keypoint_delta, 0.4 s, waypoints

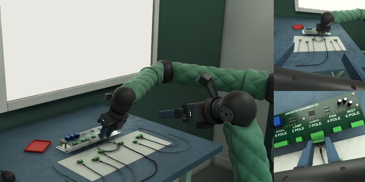R -111 568 1348, -36 86 36, 70 0 71, 26. L 130 335 968, -55 33 77, 83 7 56, 110. Camera 606, 1 27 96, 100 -3 0

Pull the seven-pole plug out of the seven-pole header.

R509500498507501501489501488 L502499499499501501499500501
